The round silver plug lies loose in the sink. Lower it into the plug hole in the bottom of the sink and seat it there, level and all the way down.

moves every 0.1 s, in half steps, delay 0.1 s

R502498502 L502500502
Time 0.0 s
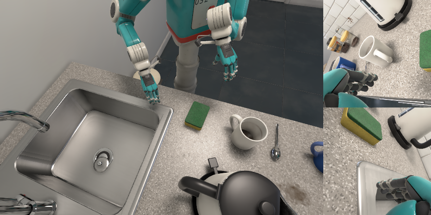C559 R483629343500600500540500408063t510492581i514569582m503570583r492570580l481569568e457586409 L542604346500600500460500592063t510508581i514431582m503430583r492430580l481431568e562600397

L518498503
L544498505
L570500506
L586500507
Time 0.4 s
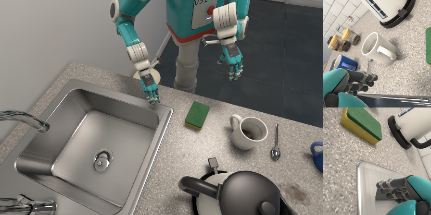C559 R483629343500600500540500408063t510492581i514569582m503570583r492570580l481569568e457586409 L550605347500600500460500592063t510508581i514431582m503430583r492430580l481431568e567601399

L592498507
R500500504 L594498507
L594500507
L594500507
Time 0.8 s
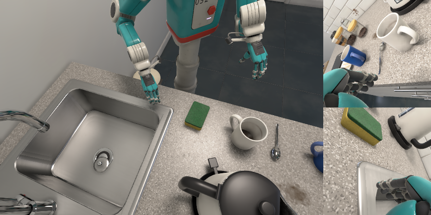C559 R483629344500600500540500408063t510492581i514569582m503570583r492570580l481569568e457585409 L569604348500600500460500592063t510508581i514431582m503430583r492430580l481431568e578600405

L588500507
L576498507
L552498506
hold
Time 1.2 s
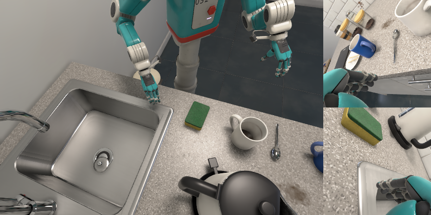C559 R483629344500600500540500408063t510492581i514569582m503570583r492570580l481569568e457585409 L585604349500600500460500592063t510508581i514431582m503430583r492430580l481431568e586597410

L504500502
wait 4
L500498504
hold
hold
hold
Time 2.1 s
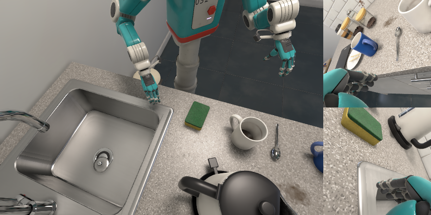C559 R483629344500600500540500408063t510492581i514569582m503570583r492570580l481569568e457585409 L585604349500600500460500592063t510508581i514431582m503430583r492430580l481431568e586597410

R498500500498500502500
R492502496496496508500
R480504487491488518500
R465508477485478530500
R453508464477470541500e469484471
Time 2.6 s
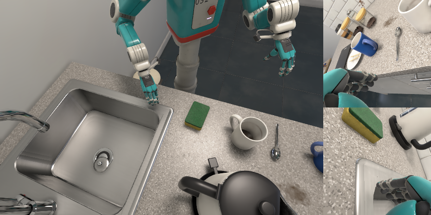C559 R480629341491599495546500411063t510492581i514569582m503570583r492570580l481569568e455585407 L585604349500600500460500592063t510508581i514431582m503430583r492430580l481431568e586597410

R442506454470460553500e461478461
R436500444468448563500
R432492432463436575500
R435480422461424585500
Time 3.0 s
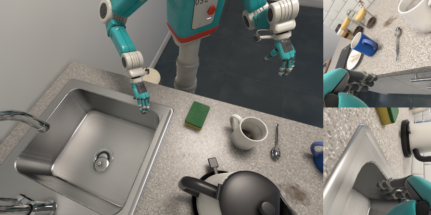C559 R467630329459585466571506430063t510492581i514569582m503570583r492570580l481569568e447580397 L585604349500600500460500592063t510508581i514431582m503430583r492430580l481431568e586597410

R443468414459412595500
R457458410460400603500
R473452411462390609500
R487452416468382611500
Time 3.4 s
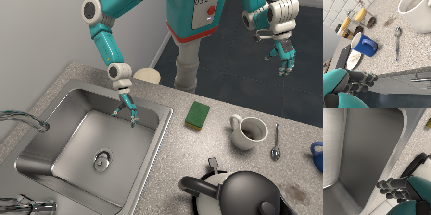C559 R456622309458533416583551479063t510492581i514569582m503570583r492570580l481569568e440569381 L585604349500600500460500592063t510508581i514431582m503430583r492430580l481431568e586597410

R499452426474376615500
R504456436480374617500
R502460448488374618500
R493460458498378616500e531438419
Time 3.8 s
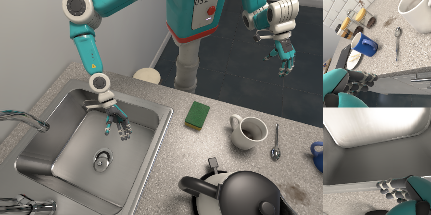C559 R457612293532510406514598515063t510492581i514569582m503570583r492570580l481569568e442555363 L585604349500600500460500592063t510508581i514431582m503430583r492430580l481431568e586597410

R485458463506384614500e541438423
R475448467512394610500e550438430 Le506498498
R467440471518408605500e556444438
R463426471521422599500e558452446
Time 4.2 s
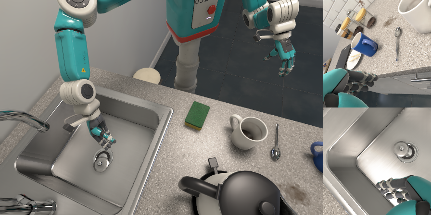C559 R453605286565560454431572496063t510492581i514569582m503570583r492570580l481569568e452543348 L585604349500600500460500592063t510508581i514431582m503430583r492430580l481431568e587597410

R469420473523436591500e558460456
R475416475521450581500e555468464
R481418479520462569500e551476474
R488426486516474557500 L500500504
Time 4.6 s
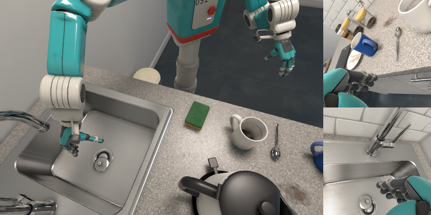C559 R446589280526596490408521466063t510492581i514569582m503570583r492570580l481569568e463535341 L585604349500600500460500592063t510508581i514431582m503430583r492430580l481431568e587597410

R494440492511482542500
R498458496507488528500
R500476502504494514500
hold
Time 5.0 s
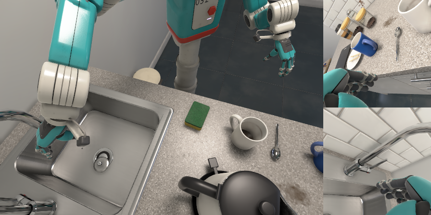C559 R444578277499600499410499455063t510492581i514569582m503570583r492570580l481569568e468532339 L585604349500600500460500592063t510508581i514431582m503430583r492430580l481431568e587597410

hold
hold
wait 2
R502502506 L502502504
R502510506e504516496 L502510504e498512496
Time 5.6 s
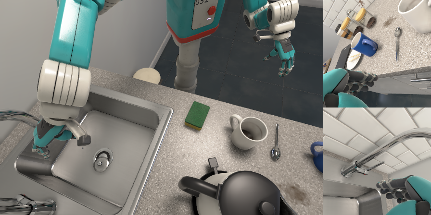C559 R444578277499600499411498455063t510492581i514569582m503570583r492570580l481569568e467532339 L585604349500600500460500592063t510508581i514431582m503430583r492430580l481431568e587597411

R502518506e506526494 L500520504e498524494
R502526504e506534494 L500528502e498532494
R502534504e504540494 L502536502e498536496
R502544506e504544494 L502544502e498542498
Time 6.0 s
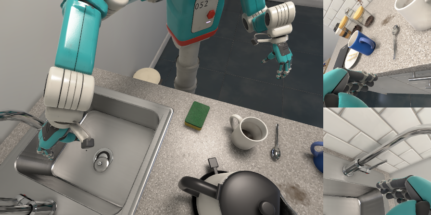C559 R444583277499600499411498455063t510492581i514569582m503570583r492570580l481569568e468538339 L585609349500600500460500592063t510508581i514431582m503430583r492430580l481431568e586603410

R502550506e504548494 L500552504e498546500
R502550506e504550494 L500552504e498546500
R502544506e504548494 L502546504e498546498
R502542506e504546494 L502544502e498546496
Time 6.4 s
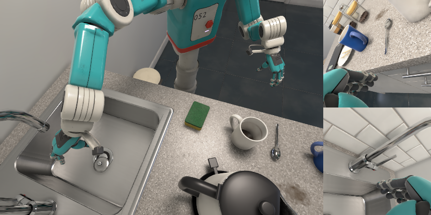C559 R443594277499600499411498455063t510492581i514569582m503570583r492570580l481569568e468547339 L585620349500600500460500592063t510508581i514431582m503430583r492430580l481431568e586613411

R502542506e504546494 L500544502e500544496
R502542506e502546494 L500544504e500544496
R502542504e502548494 L502544504e500544496
R502540504e502546494 L502542502e500544494
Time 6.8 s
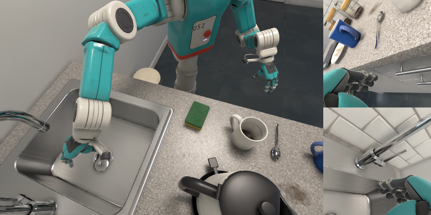C559 R443603277499600499411498455063t510492581i514569582m503570583r492570580l481569568e468556338 L585630349500600500460500592063t510508581i514431582m503430583r492430580l481431568e586623411

R502542506e504544496 L502542502e500544494
R502544506e502546496 L500544504e498546496
R502542506e502546496 L500542504e500546494
R502540506e502546496 L500542502e500546494
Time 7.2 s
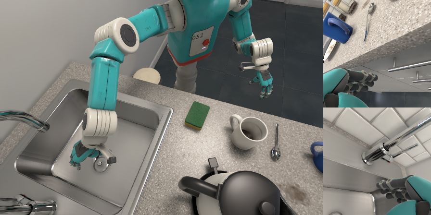C559 R444613277499600499411498455063t510492581i514569582m503570583r492570580l481569568e468565338 L585639349500600500460500592063t510508581i514431582m503430583r492430580l481431568e586633411

R502542504502500502500e502546494 L502544502e500546494
R502544504e502546494 L502546502e500544496
R502540504500500500500e502542496 L502542504e500542494
R500538506e502540496 L502540504e500544494
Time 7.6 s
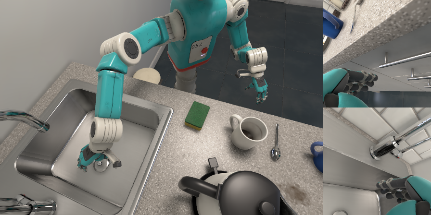C559 R444622277498600500411498455063t510492581i514569582m503570583r492570580l481569568e468573338 L585649349500600500460500592063t510508581i514431582m503430583r492430580l481431568e586642411

R500542506e502544496 L500542504e500546494
R502544504e502546496 L500546502e500546494
R502544504e502546496 L500544502e500546494
R502540506e500542496 L502542502e500546494
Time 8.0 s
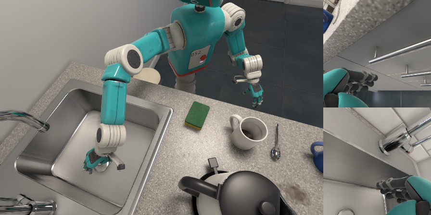C559 R444631277498600500411498455063t510492581i514569582m503570583r492570580l481569568e468582338 L585658349500600500460500592063t510508581i514431582m503430583r492430580l481431568e586652410

R502542506e500542496 L502544502e500546496
R502542504e502544496 L500542502e500544496
R502538504e502542496 L500540504e500544494
R500532504e500540498 L500534504e500544490
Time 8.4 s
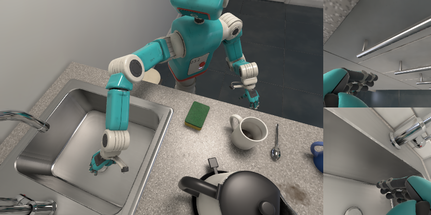C559 R444641277498600500411498455063t510492581i514569582m503570583r492570580l481569568e467590338 L585667349500600500460500592063t510508581i514431582m503430583r492430580l481431568e586662410

R500524504e500534500 L500526502e502540486
R502516506e502522498 L502516502e500526488
R502506506
hold
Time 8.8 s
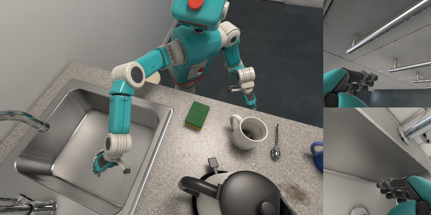C559 R444645278498600500411498455063t510492581i514569582m503570583r492570580l481569568e467595338 L585672349500600500460500592063t510508581i514431582m503430583r492430580l481431568e586667409

hold
L500502502
hold
hold
R484508513t500509501i500491501m500490500r500491500l500493504
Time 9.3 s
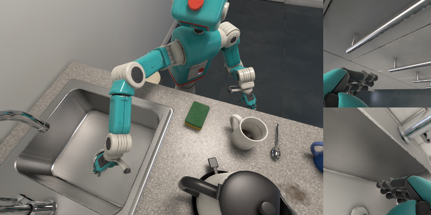C559 R443645278498600500411498455063t510492581i514569582m503570583r492570580l481569568e467595338 L585672349500600500460500592063t510508581i514431582m503430583r492430580l481431568e586667409

R465518523t500507501i500495501m500498500r500494500l500496502
R447530530t501524502i500488502m500493500r500493500l500495502
R437538534498500498500t500503500i500497500m500495500r500495500l500497501
R435546536t500500499i500498499m500495500r500495500l500496502
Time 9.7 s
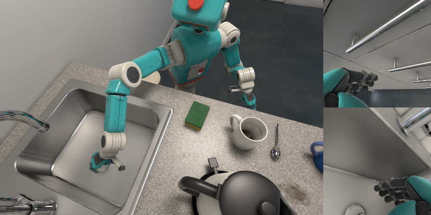C559 R435650282499600500411499455045t510507584i514560584m503564583r492563580l481563570e461598341 L585672349500600500460500592063t510508581i514431582m503430583r492430580l481431568e586667409

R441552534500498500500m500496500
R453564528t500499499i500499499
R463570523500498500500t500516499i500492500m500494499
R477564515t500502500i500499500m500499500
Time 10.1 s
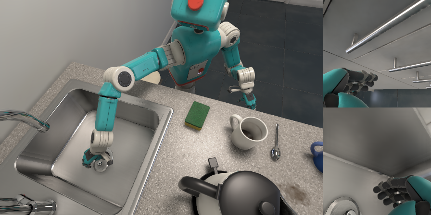C559 R423663287499600500411499454045t510504582i514559583m503558583r492559580l481560572e456606342 L585672349500600500460500592063t510508581i514431582m503430583r492430580l481431568e586667409

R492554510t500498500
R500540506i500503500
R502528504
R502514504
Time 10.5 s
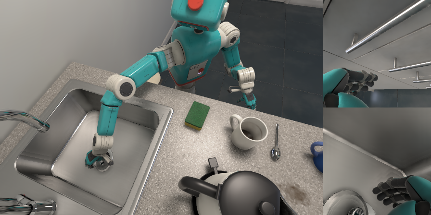C559 R421674288499600500411499454044t510504582i514558583m503558583r492559580l481560572e456613340 L585672349500600500460500592063t510508581i514431582m503430583r492430580l481431568e586667409

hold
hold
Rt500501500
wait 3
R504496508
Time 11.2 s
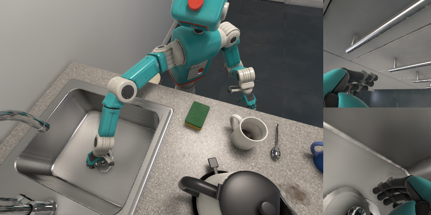C559 R421675288500600499411499454045t510503582i514558583m503558583r492559580l481560572e457613340 L585672349500600500460500592063t510508581i514431582m503430583r492430580l481431568e586667409

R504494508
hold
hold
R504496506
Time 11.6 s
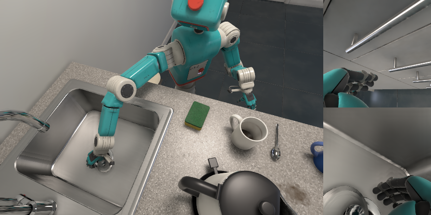C559 R421675289500600499411499454044t510504582i514558583m503558583r492559580l481560572e456612340 L585672349500600500460500592063t510508581i514431582m503430583r492430580l481431568e586667409

R504486504
R504474504
R508464504
R514462502
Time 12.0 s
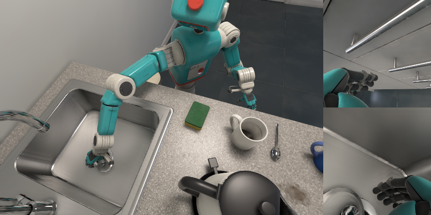C559 R422671289500600499411499454044t510504582i514558583m503558583r492559580l481560572e456609342 L585672349500600500460500592063t510508581i514431582m503430583r492430580l481431568e586667409

R518484503
R522512501
R516524501
R508524502
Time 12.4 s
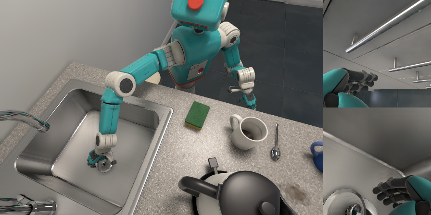C559 R425671288499600499411499454044t510504582i514558583m503558583r492559580l481560572e457608340 L585672349500600500460500592063t510508581i514431582m503430583r492430580l481431568e586667409

R504520504
R502514506500498500500
hold
R502500504
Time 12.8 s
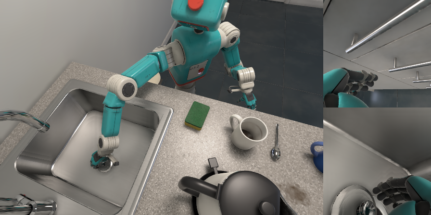C559 R425675288500600500412499453044t510504582i514558583m503558583r492559580l481560572e458610340 L585672349500600500460500592063t510508581i514431582m503430583r492430580l481431568e586667409

hold
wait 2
Rt500505500i500495500m500495500r500495500l500495500
hold
Ri500495500m500495500r500495500l500496500
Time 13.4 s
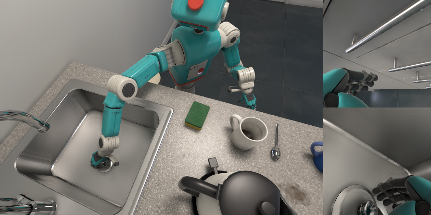C559 R425675288500600500412499453037t510507582i514554583m503554583r492555580l482555572e458610339 L585672349500600500460500592063t510508581i514431582m503430583r492430580l481431568e586667409

Rt500504500i500495500m500495500r500495500l500496500
Rt500504500i500495500m500495500r500495500l500495500
Rt500504500i500495500m500495500r500495500
Rt500504500i500495500m500495500r500495500l500495500
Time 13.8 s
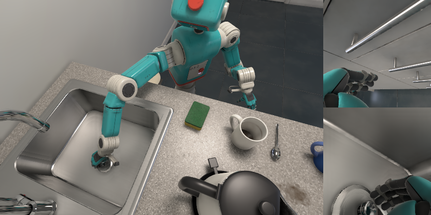C559 R425675288500600500412499453027t510512582i514549583m503549583r492549580l481550572e458610339 L585672349500600500460500592063t510508581i514431582m503430583r492430580l481431568e586667409

Rt500504500i500495500m500495500r500495500l500495500
Rt500505500i500495500m500495500r500495500l500495500
Rt500505500i500494500m500495500r500495500l500495500
Rt500505500i500494500m500494500r500495500l500495500
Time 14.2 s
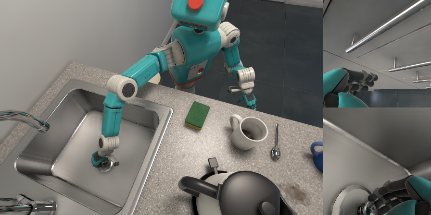C559 R425675288500600500412499453017t510516582i514544583m503543583r492543580l481544572e458610339 L585672349500600500460500592063t510508581i514431582m503430583r492430580l481431568e586667409

Rt500501500i500498500m500498500r500494500l501494500
Rt500507498i500496499m500499499r500495500
Rt501513496i500494497m500498498
Rt501516495i499492497m500496498
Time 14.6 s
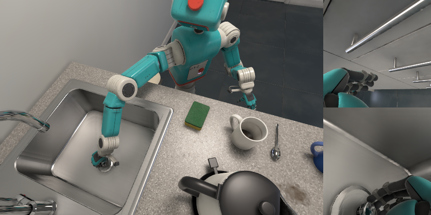C559 R425675288500600500412499453016t510517582i514543583m503542583r492537580l482539572e458610339 L585672349500600500460500592063t510508581i514431582m503430583r492430580l481431568e586667409

hold
R502492506t501512497m500494498r500499500l500498500
R500486508t501510497i500493498m501495498
R496478514r500499500
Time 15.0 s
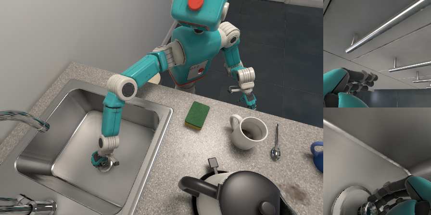C559 R425674289500600500412499453015t510518582i513543583m502542583r492536580l482537572e457609340 L585672349500600500460500592063t510508581i514431582m503430583r492430580l481431568e586667409

R491474526500502500500
R487480534
R487490534
R491498528
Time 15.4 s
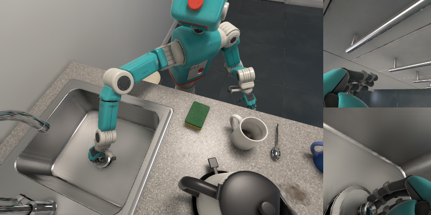C559 R423671294500600500411500454015t510517582i514542583m503542583r492536580l482537572e455605344 L585672349500600500460500592063t510508581i514431582m503430583r492430580l481431568e586667409

R495504518
R498506510
hold
hold
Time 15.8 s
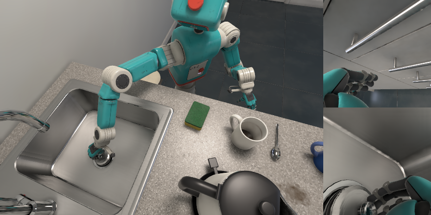C559 R422672296500600500411500454015t510517582i514542583m503542583r492536580l482537572e454604344 L585672349500600500460500592063t510508581i514431582m503430583r492430580l481431568e586667409

hold
R502506504
R502516502
R502516502
R502510504
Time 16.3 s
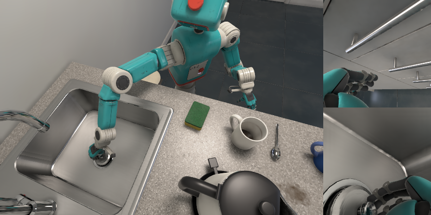C559 R422674295500600500411500454015t510517582i514542583m503542583r492536580l482537572e454607344 L585672349500600500460500592063t510508581i514431582m503430583r492430580l481431568e586667409

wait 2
Rt501512497i499492498
Rt501513496m500495498
Rt501515496i499491497m500494498
R500500504t500508498i500495498m500497499
Rt500499500i501500500m501500500
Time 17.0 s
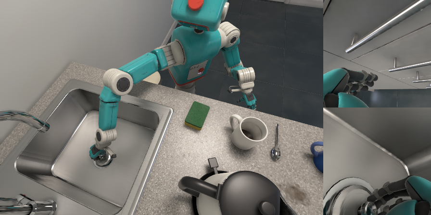C559 R422675295500600500411499454015t510518582i514542583m503542583r492536580l482537572e454607344 L585672349500600500460500592063t510508581i514431582m503430583r492430580l481431568e586667409

Rt500498500i500503500m500502500r500502500l500502500
Rt500496500i500505500m500505500r500505500l500505500
R502498504t500490500i500512500m500512500r500515500l500513500
Rt500489500i500512500m500512500r500519500l500518500
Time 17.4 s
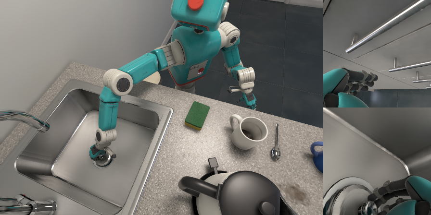C559 R422676296500600500411500454022t510514582i514546583m503546583r492539580l482540572e454607344 L585672349500600500460500592063t510508581i514431582m503430583r492430580l481431568e586667409

Rt500493500i500508500l500514500
Rl500509499
Rm499501500
Rl500502500
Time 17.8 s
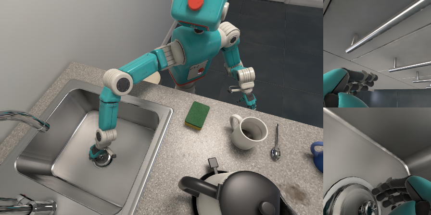C559 R422676296500600500411500454040t510506582i514556583m503556583r492556580l482556572e454607344 L585672349500600500460500592063t510508581i514431582m503430583r492430580l481431568e586667409

R502488504
R502472504
R502448502
R502422502
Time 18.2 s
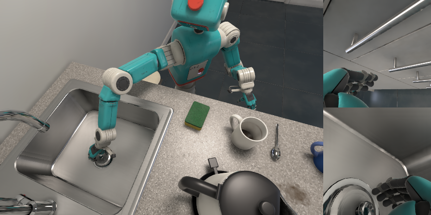C559 R422672296500600500411500454040t510506582i514556583m502556583r492556580l482558572e454603345 L585672349500600500460500592063t510508581i514431582m503430583r492430580l481431568e586667409

R502404504
R502398506
R502406506
R502418504
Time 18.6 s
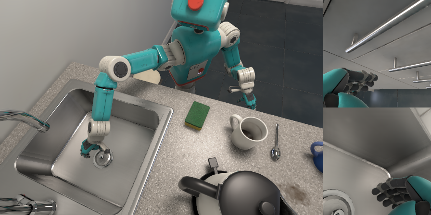C559 R422653296500600500411499454040t510506582i514556583m502556583r492556580l482558572e455592351 L585672349500600500460500592063t510508581i514431582m503430583r492430580l481431568e586667409

R500442502
R500472502
hold
hold
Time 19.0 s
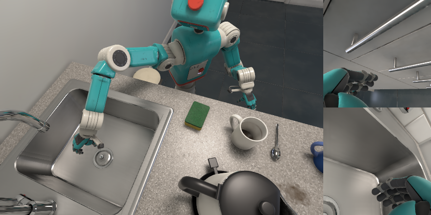C559 R422643296500600500411500454040t510506582i514556583m502556583r492556580l482558572e455590353 L585672349500600500460500592063t510508581i514431582m503430583r492430580l481431568e586667409

R502498504
hold
hold
hold
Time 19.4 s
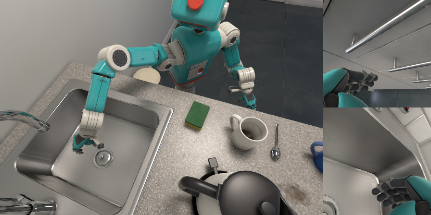C559 R422643296500600500411500454040t510506582i514556583m502556583r492556580l482558572e455590353 L585672349500600500460500592063t510508581i514431582m503430583r492430580l481431568e586667409

hold
hold
hold
